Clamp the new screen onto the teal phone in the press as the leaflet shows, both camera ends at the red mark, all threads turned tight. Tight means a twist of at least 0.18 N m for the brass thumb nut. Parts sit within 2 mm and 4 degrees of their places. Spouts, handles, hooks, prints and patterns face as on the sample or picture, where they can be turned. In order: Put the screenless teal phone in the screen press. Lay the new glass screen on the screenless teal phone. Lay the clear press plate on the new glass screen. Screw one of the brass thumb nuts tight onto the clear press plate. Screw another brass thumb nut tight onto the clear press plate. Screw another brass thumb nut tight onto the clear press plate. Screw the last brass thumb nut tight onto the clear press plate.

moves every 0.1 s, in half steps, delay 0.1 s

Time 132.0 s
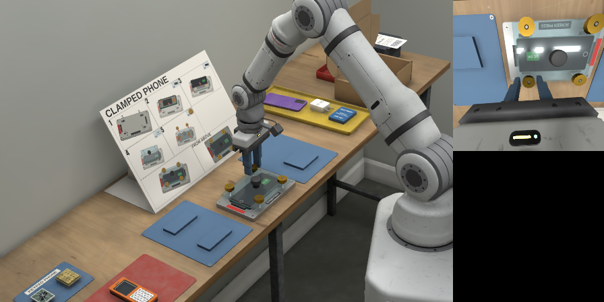C532 R498779680500600501453501412034e538650634

R500500500500374500500
R502500500500374500500
R502500500500374500500
R500500500500374500500
R500498500500374500500
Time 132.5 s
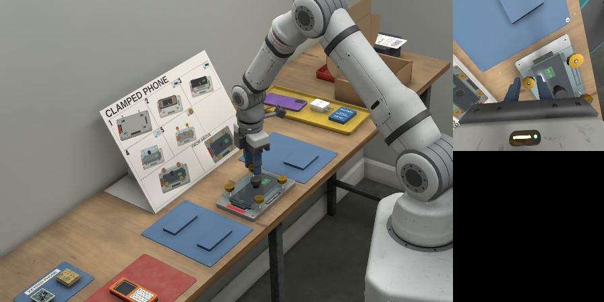C532 R498779680500600501558501418034e538651634

R500500500500374500500
R500500500502372500500
R500500500502376500482
R500498500500396500500
R500498500500422500500
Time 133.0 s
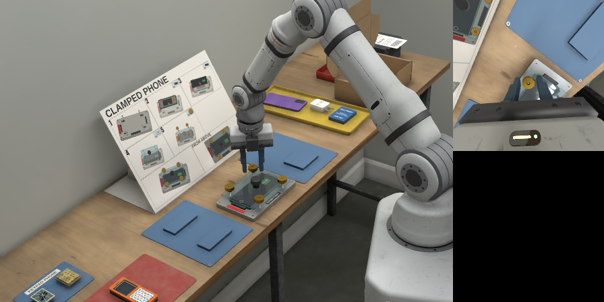C532 R498779680500600501600500505034e538650634

R500500500500456500500
R502500500500482500500
hold
hold
R502500500500502500490
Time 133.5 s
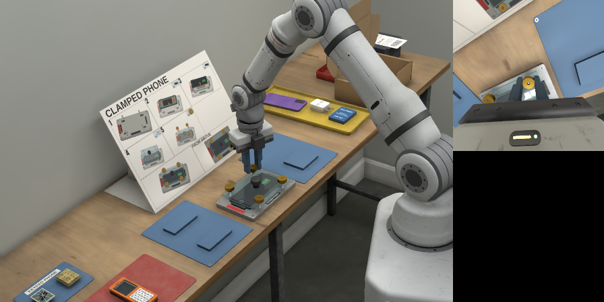C532 R498779680499600501586500551023e538650634

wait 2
R502500500500528500500
R502500500500558500500
R502500500500592500500
R502500500500612500500
R502500500500624500500
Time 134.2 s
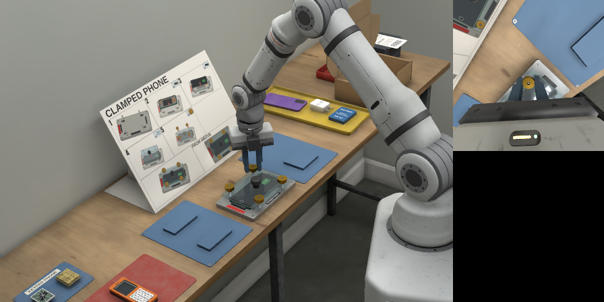C532 R498779680500600501599500517023e538650634

R500500500500626500500
R500500500500626500500
R500500500500626502500
R500500500500626502500
R500500500500628502500
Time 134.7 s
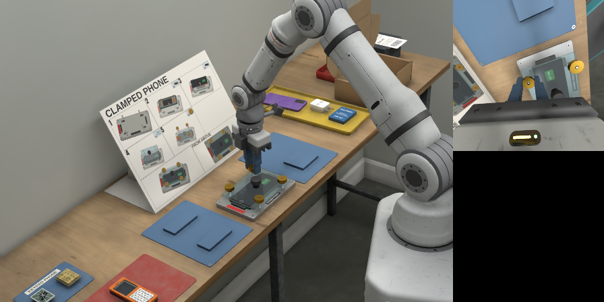C532 R498779679500600501551501414023e538650634

R498500500500628502500
R498500500500626502500
R498500502500626502500
R498500502500626502500
R498500502500628502500
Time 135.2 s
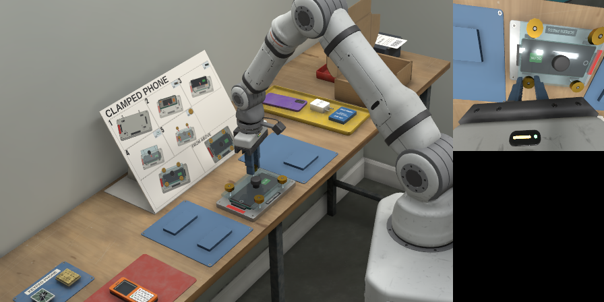C532 R498779679500600501445501417023e538651634

R500500502502628502500
R500500502502626502500
R500500504502626502500
R500500504500626502500
R500500504500628502500
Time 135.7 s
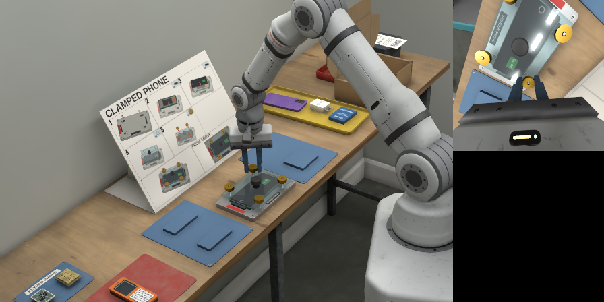C532 R498779679500600501401500512023e538651634

R502500504502628502500
R502500502502628500500
R502500502502626500500
R502500502502626502500
R502500502502626502500
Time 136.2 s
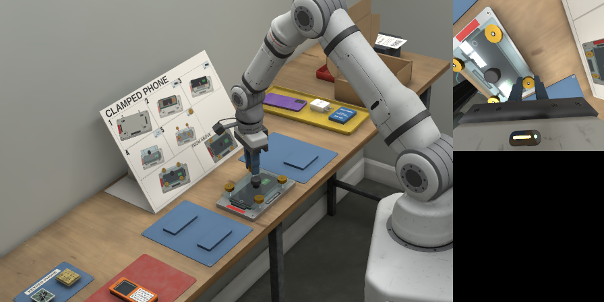C532 R498779679500600501467499594023e538651634

R502500502500624500500
R502500500500604500500
R502500500500576500511
R502500500500518500500
R502500500500462500500
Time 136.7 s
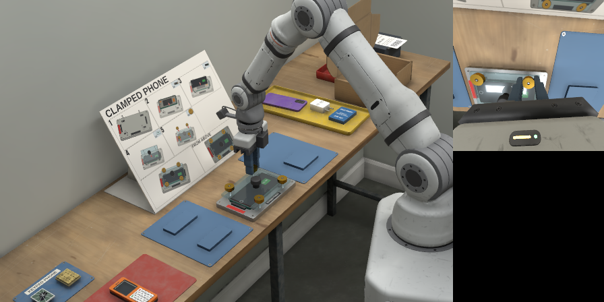C532 R498779679500600501548499588023e538651634

R502500500500414500500
R500500500500388500500
R500500500500376500500
R500498500500374500500
R500500500500374500500
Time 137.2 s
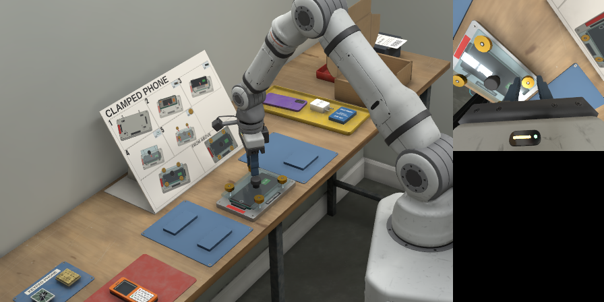C532 R498779680500600501470499595034e538651634

R500500500500374500500
R500500500500374500500
R500498500500372500500
R500498500502372500500
R500500500502374500500
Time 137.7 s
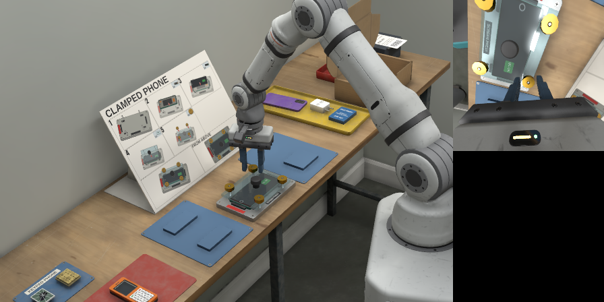C532 R498779680500600501401499515034e538651634

R500500498500374498500
R500500500500374498500
R500500500500374498500
R502500500500374500500
R500500500500372500500
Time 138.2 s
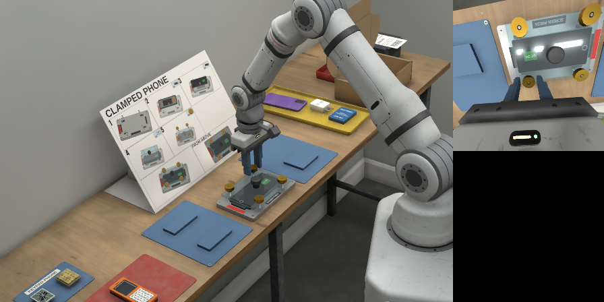C532 R498779680500600501434501425034e538651634

R500500500500372500500
R500500500500374500500
R500500500500374500500
R502498500500374500500
R500498500502374498500
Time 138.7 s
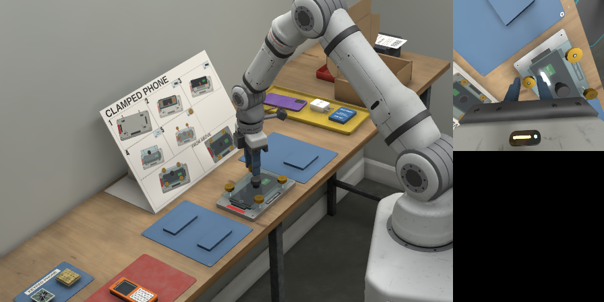C532 R498779680500600501539501408034e538651634

R500500500502374500500
R500500500500374500500
R502500500500374500500
R500498500500376500482
R500500498500396500500
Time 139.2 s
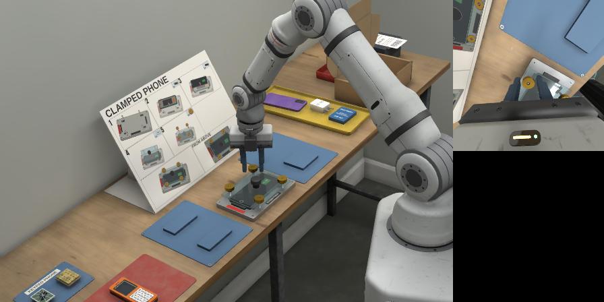C532 R498779680500600501600500504034e538651634

R500500500500420500500
R500500500500454500500
hold
hold
hold
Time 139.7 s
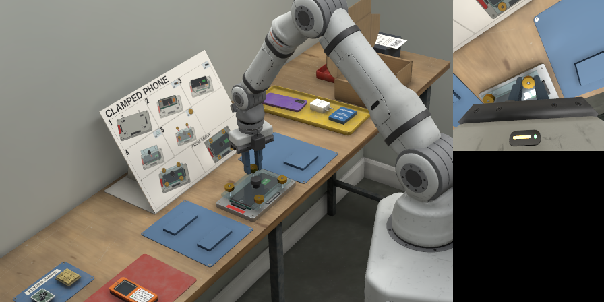C532 R498779679499600501586500551024e538651634

R502500500500500500490
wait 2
R502500500500528500500
R502500500500558500500
R500500500500592500500
R500500502500612500500
R500500502500624500500
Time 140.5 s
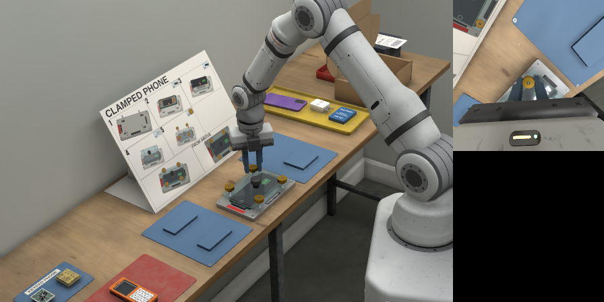C532 R498779679499600501599500517023e538651634

R500500502500626500500
R500500502500628500500
R500500502500626500500
R500500502500626500500
R500500502500626500500
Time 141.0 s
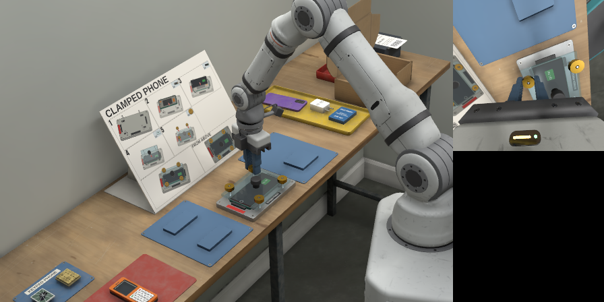C532 R498779679500600501560501420023e538651634

R500500502500628500500
R500500502500628502500
R500500502500626502500
R500500502500626500500
R500500502500626500500
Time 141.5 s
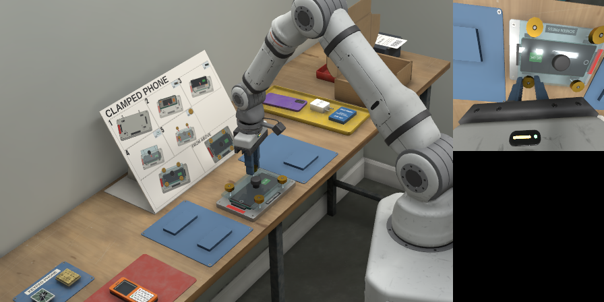C532 R498779679500600501445501417023e538651634

R500500502500626500500
R500500502500626502500
R500500502500628502500
R500500502500628500500
R500500502500626500500
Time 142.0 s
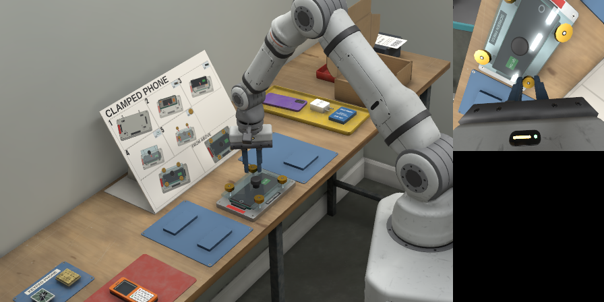C532 R498779679500600501400500501023e538651634

R500500502502626500500
R500500502502628500500
R500500502500628502500
R500500502500626502500
R500500502502626500500
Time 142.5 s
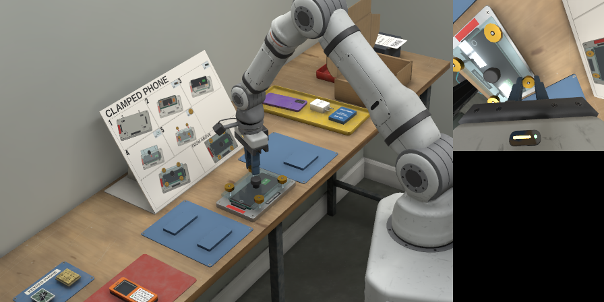C532 R498779679500600501457499590023e538651634

R500500502502622500500
R500500502502604500500
R500500502502576500511
R500500502502520500500
R500500502502464500500
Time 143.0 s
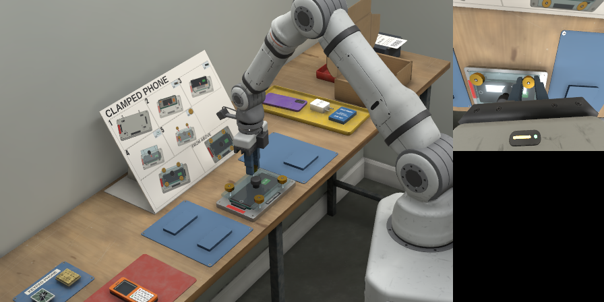C532 R498780679500600501551499586023e538651634

R500500500500416500500
R502500498500390500500
R500500500500380500500
R500500500500378500500
R500500500500378500500
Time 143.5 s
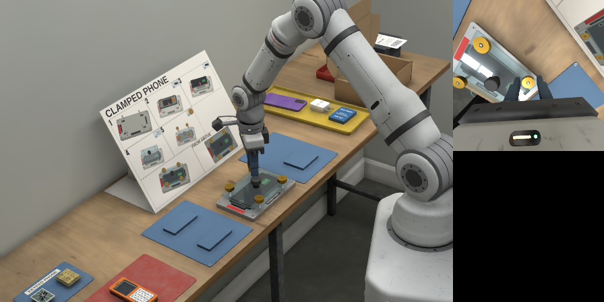C532 R498780680500600501472499596034e538651634

R500498500500378500500
R500498500500378500500
R500500500500376500500
R502500500500376500500
R502500500500378500500
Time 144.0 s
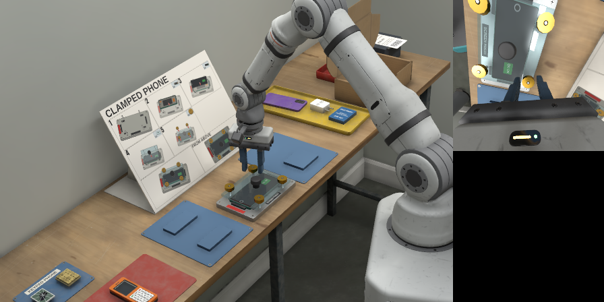C532 R498780680500600501402499521034e538651634

R500500500500378498500
R500500498502378498500
R500500500500378500500
R500498500500380500482
R500500500500398500500
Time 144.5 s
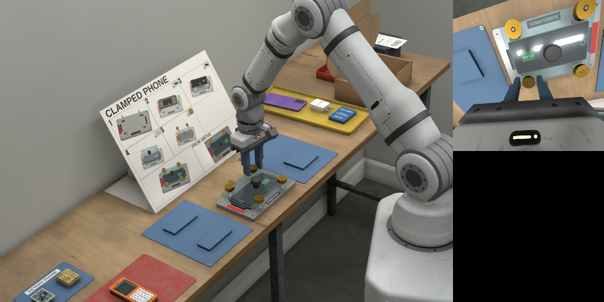C532 R498780679500600501427501431034e538651634

R500500500500428500500
R502500500500480500500
R502500500500532500500
R500500502500574500500
R500500502500600500500
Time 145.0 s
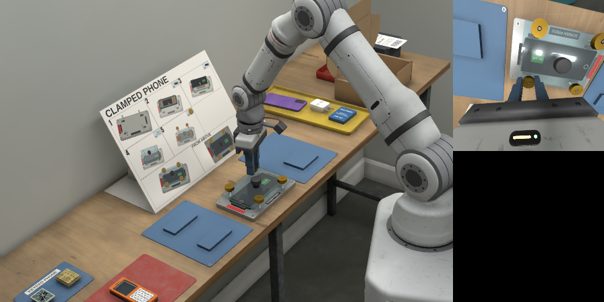C532 R498780679500600501461501408024e538651634

R500500502500610500490
R500500502500612500500
R500500502500610500500
R500500502500610500500
R500500502500608500500
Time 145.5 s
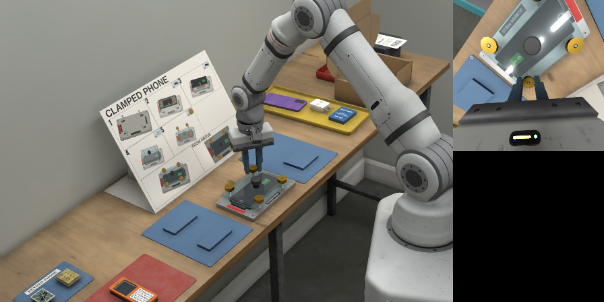C532 R498780679500600501401500484023e538651634

R500500502500602500500
R500500502500588500500
R500500502500572500500
R502500502500554500500
R502500502500540500500
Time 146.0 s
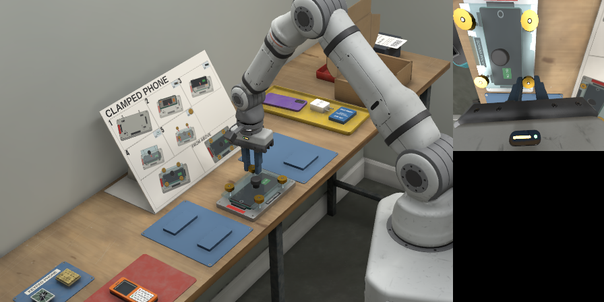C532 R498780679500600501415500553023e538651634

R502500502502524500500
hold
hold
R500500502500502500500
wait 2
R500500502500508502500
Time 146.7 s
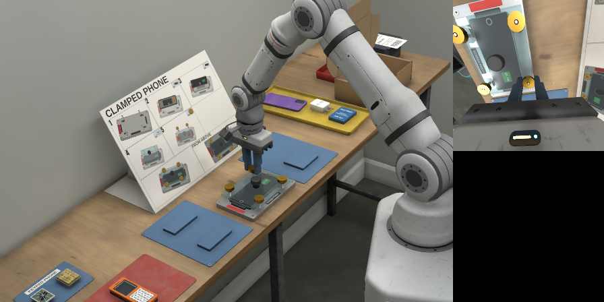C532 R498780679500600501426499567023e538651634

R500500502500516502500
R500500502500518500500
R502500502500516500500
hold
R500500502502506500500
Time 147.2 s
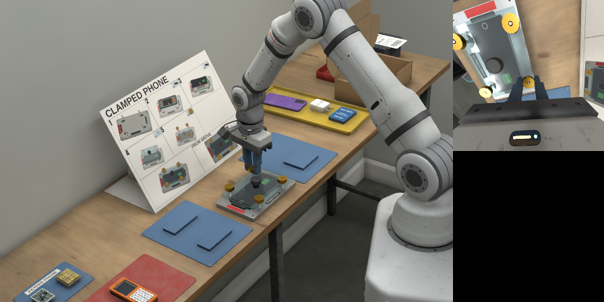C532 R498780679500600501432499574023e538651634

hold
hold
R500498502500502500515
hold
hold
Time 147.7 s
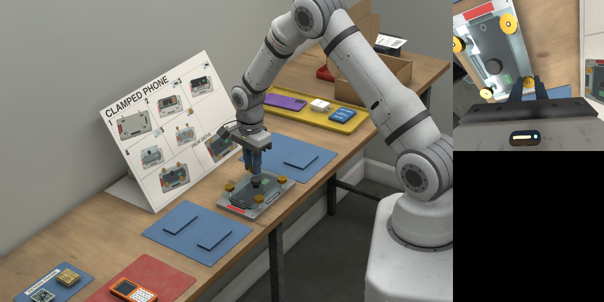C532 R498780679500600501435499576026e538651634

R502496498
R502488498
R504478496
R513462489500494500500
R526454480500484500500
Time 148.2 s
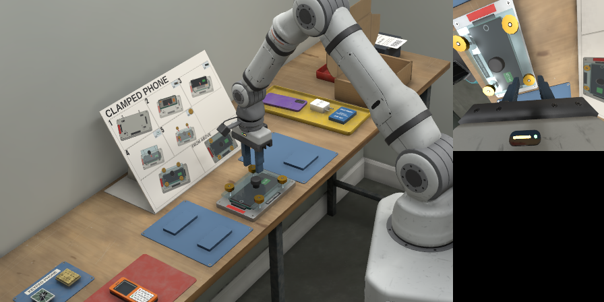C532 R498777679500600501435499576038e539649633

R550462462500470500500
R569480448500460500500
R573504445500458500500
R563522452500464500500
R541536470498476500500
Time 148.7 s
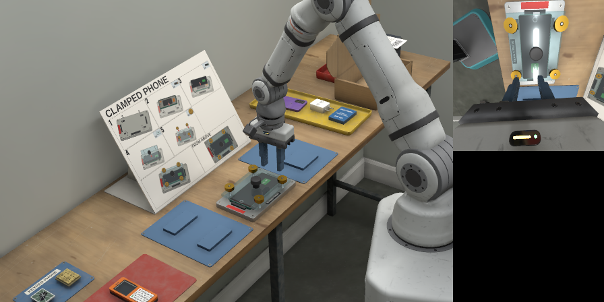C532 R513772668499600501416499554038e547639626

R522540484498488498500
R509534495
R502526498500500500478
R500514498500506500500
R500504500500510500500
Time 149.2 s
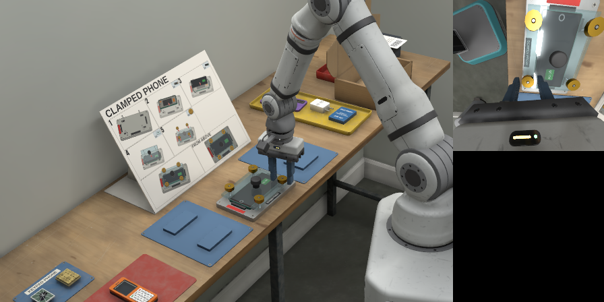C532 R517779665500600501412500547037e546641629

R500498500500508500500
hold
hold
hold
R498498500500500500490
hold
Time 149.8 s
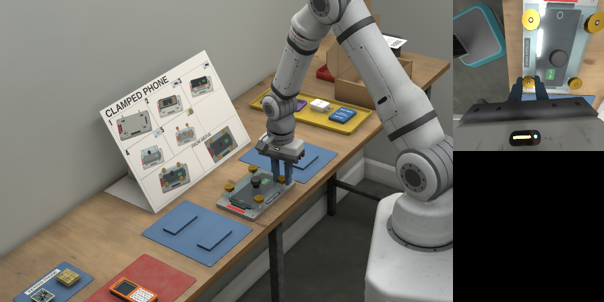C532 R517780665500600500414500551024e546641629

R498496502
hold
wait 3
R498496502502518500500
R498496502502536500500
R498496502502550500500
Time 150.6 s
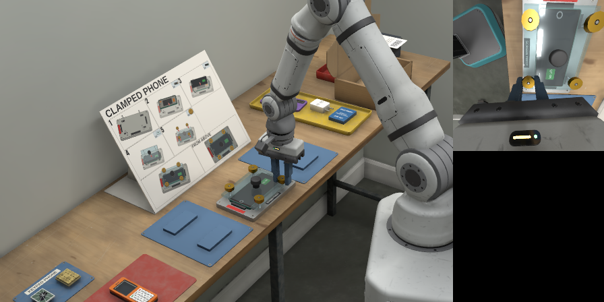C532 R517780665500600500414500552023e546641629

R498496502500556502500
R498496502500548502500
R498496502500536500500
R498496502502520500500
R498496502502510500500
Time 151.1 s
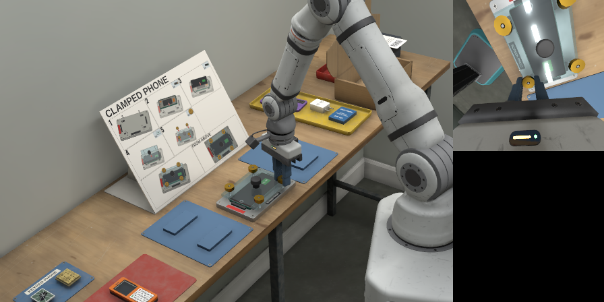C532 R517780665500600500443500582023e546641629

hold
hold
R498496502500502502517
R498494502
hold
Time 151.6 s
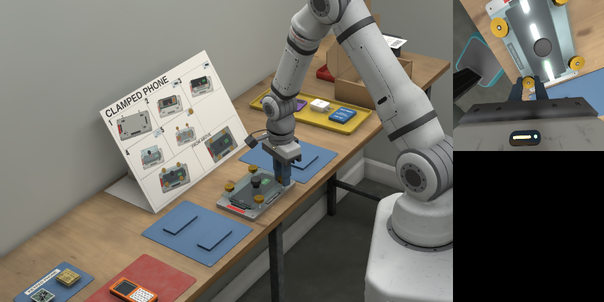C532 R517780665500600501446499584023e546641629

R500496500
R502488498
R502476498
R502456498
R502438496500500498530
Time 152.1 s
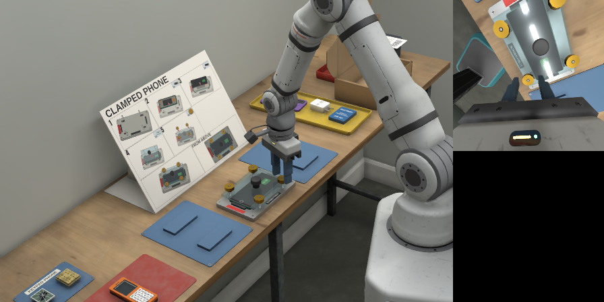C532 R517776665499600501447499585040e548639628

R507414491
R516402479500500500500
R536410459
R554430439498498500500
R561456429
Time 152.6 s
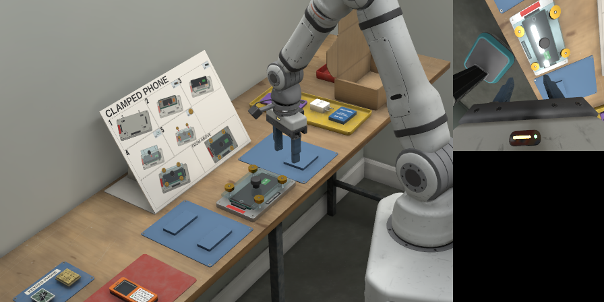C532 R522755659500600501446499584067e559627614

R556474435
R541486452
R527490470
R513496485
hold
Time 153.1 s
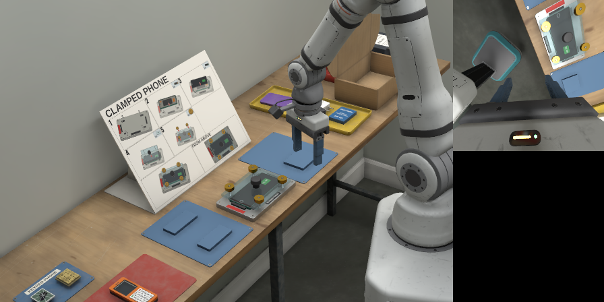C532 R533750646500600501446499584070e571620601

hold
hold
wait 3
R500502500
hold
R500500500
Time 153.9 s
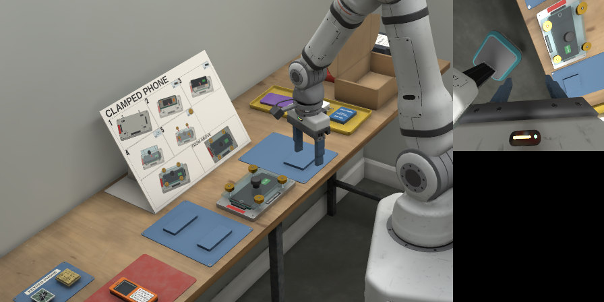C532 R533750645500600500446500584070e571620600

hold
hold
hold
hold
hold
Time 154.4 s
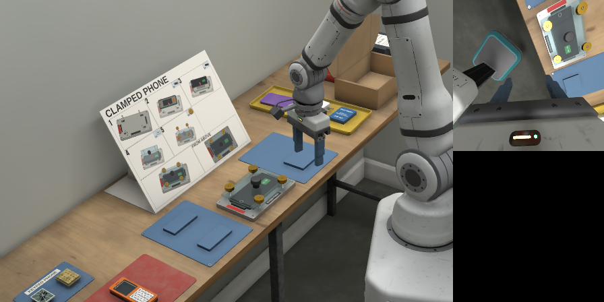C532 R533750645500600500446500584070e571620600

hold
hold
hold
hold
hold
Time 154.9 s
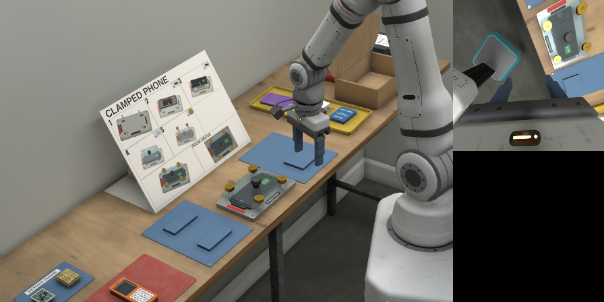C532 R533750645500600500446500584070e571620600

done
